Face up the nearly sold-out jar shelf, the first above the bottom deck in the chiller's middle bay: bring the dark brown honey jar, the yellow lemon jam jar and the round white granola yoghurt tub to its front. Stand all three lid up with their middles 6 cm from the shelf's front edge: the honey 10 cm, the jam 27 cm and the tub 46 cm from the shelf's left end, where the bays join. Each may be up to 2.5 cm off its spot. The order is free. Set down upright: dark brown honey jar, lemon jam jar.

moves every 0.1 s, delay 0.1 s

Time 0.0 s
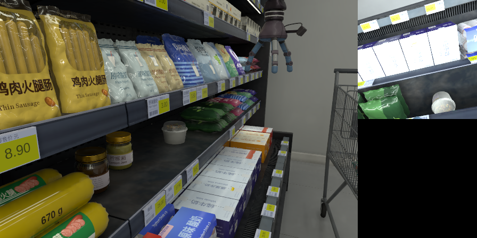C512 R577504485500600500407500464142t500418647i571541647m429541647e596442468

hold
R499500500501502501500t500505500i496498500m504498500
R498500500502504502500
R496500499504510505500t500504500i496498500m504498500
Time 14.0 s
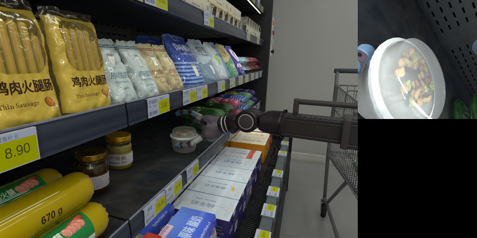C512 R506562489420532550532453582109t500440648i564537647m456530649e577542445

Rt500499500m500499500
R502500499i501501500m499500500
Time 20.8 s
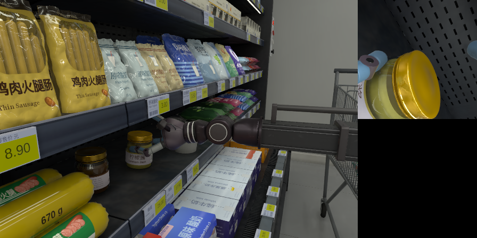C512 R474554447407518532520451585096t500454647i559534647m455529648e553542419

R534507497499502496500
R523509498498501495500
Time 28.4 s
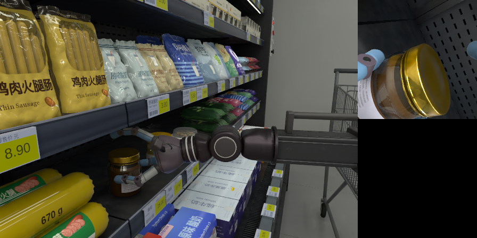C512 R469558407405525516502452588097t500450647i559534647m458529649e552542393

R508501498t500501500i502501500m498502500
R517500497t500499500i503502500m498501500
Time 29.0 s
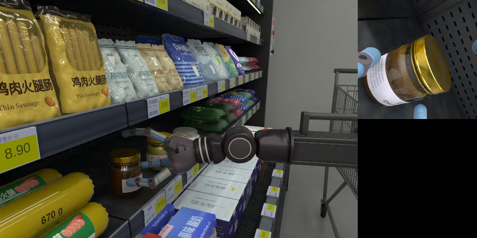C512 R478558406405525516502452587114t500442647i566538647m449533649e562542391

R544497492i498499500
R531497495i496498500
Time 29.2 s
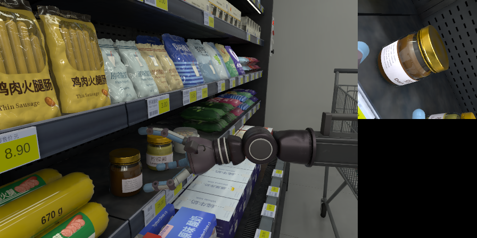C512 R488557404404524516503452587127t500433647i569540647m443535648e572542390

R516498497501500501500i496498500
R507499499i496498500
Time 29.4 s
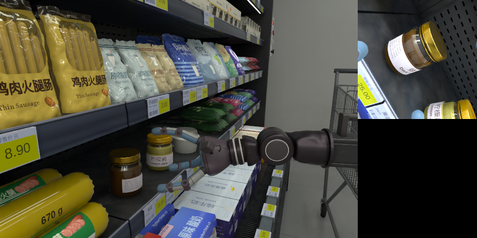C512 R495557403404523516503452587126t500432647i567539647m442534647e578542388

Ri497498500
Ri497498500
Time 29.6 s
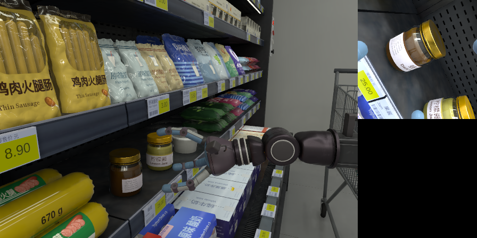C512 R496556402404523517503451587124t500432647i564537647m442534647e580542388

Ri497498500
Ri497498500
hold
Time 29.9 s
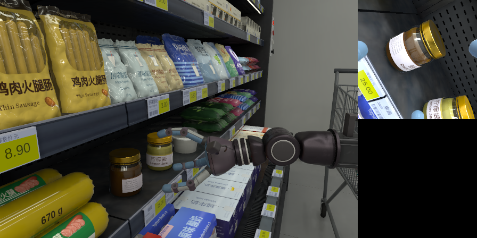C512 R496556402404523517503451587121t500432647i560535647m442534647e580542388

R499500500
hold
hold
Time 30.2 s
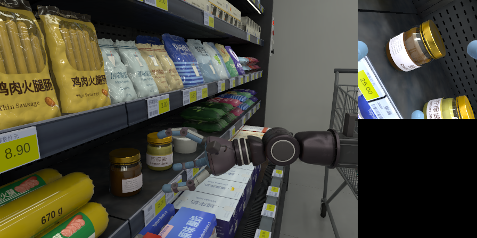C512 R496556402404523517503451587120t500432647i559534647m442534647e580542388

hold
hold
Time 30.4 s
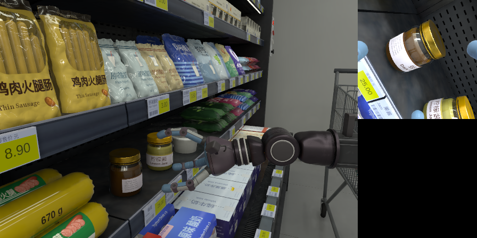C512 R496556402404523517503451587120t500432647i559534647m442534647e580542388

hold
hold
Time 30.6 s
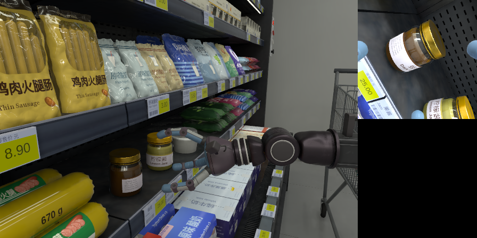C512 R496556402404523517503451587120t500432647i559534647m442534647e580542388

hold
hold
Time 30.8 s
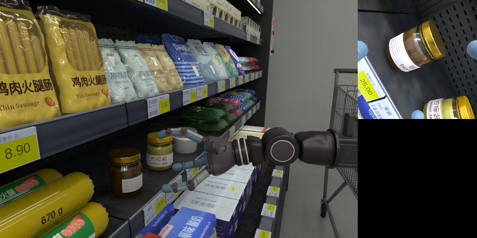C512 R496556402404523517503451587120t500432647i559534647m442534647e580542388

hold
hold
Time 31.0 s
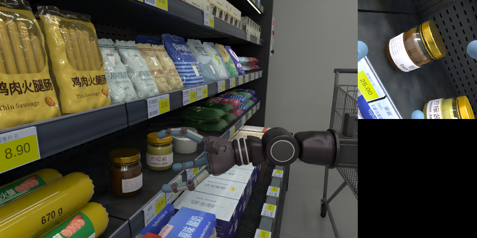C512 R496556402404523517503451587120t500432647i559534647m442534647e580542388

done
